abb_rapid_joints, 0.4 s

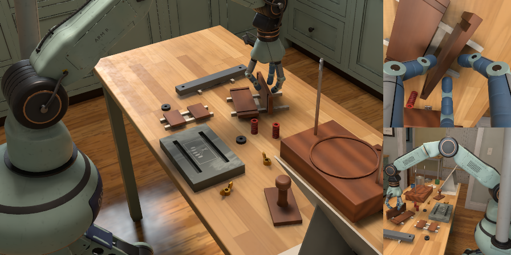R joints -27 43 70 -5 58 27, 531 275 67, -1 0 -100, 100 4 -1, 36, tips 0 -26 146, 23 13 146, -23 13 146. Torso joints 228. Base. Camera 284 -915 779, 1 82 -57, 99 -7 -8
MoveAbsJ [-26.6,43.3,70.3,-5.1,58.1,26.6], vmax, fine, tool0;
g_MoveTo 35.9;
Set_thumb [0.0,-25.7,146.4];
Set_index [22.7,12.9,146.4];
Set_middle [-22.7,13.0,146.3];
Set_torso [227.7];
Set_base [0.0,0.0,0.0];

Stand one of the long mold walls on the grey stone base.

MoveAbsJ [-26.5,43.8,70.8,-5.1,57.0,26.6], vmax, fine, tool0;
g_MoveTo 18.6;
Set_thumb [0.0,-17.4,143.6];
Set_index [12.0,6.6,142.7];
Set_middle [-12.3,7.2,142.6];
Set_base [0.0,-0.1,0.0];
